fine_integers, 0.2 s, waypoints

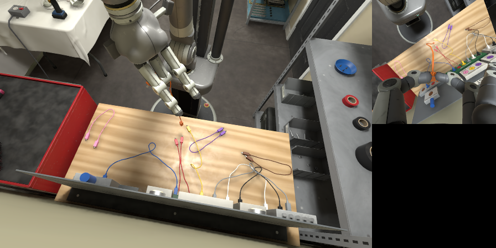R 468 50 1292, -9 12 -99, 48 88 6, 6, tips 0 -17 156, 30 124 158, 0 12 159, -30 127 155. Base. Camera 760 216 1666, -45 -11 -89, -30 95 3
46755,5003,129201,-7398,-29300,-1396,626,0,-1710,15551,3034,12361,15799,0,1247,15942,-3035,12654,15512,0,0,0

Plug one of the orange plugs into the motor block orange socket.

46413,918,127469,-7050,-29060,-879,0,0,135,14464,3034,12636,15524,0,-1935,13556,-3034,12663,15505,-4,0,-2
